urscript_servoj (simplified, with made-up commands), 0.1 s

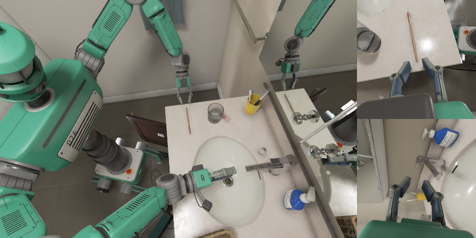R joints 117 18 41 98 -12 42 53, 702 -65 205, 88 45 -15, -14 -5 -99, 29. L joints 139 28 -4 116 -140 27 49, 459 310 49, 18 -55 -82, -95 -31 0, 29. Torso joints 233. Base. Camera 609 -220 828, -18 46 -87, 97 22 -9
right: servoj([2.0472, 0.3157, 0.7228, 1.7112, -0.2099, 0.7255, 0.9308])
right: rq_move(191)
left: servoj([2.4346, 0.4968, -0.0717, 2.0232, -2.4505, 0.4667, 0.8588])
left: rq_move(192)
set_torso([0.233])
set_base([0.000, 0.000, 0.0000])

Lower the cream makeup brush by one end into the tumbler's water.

left: servoj([2.3754, 0.5009, -0.0210, 2.0091, -2.4234, 0.4247, 0.8383])
set_base([0.000, 0.000, 0.0004])
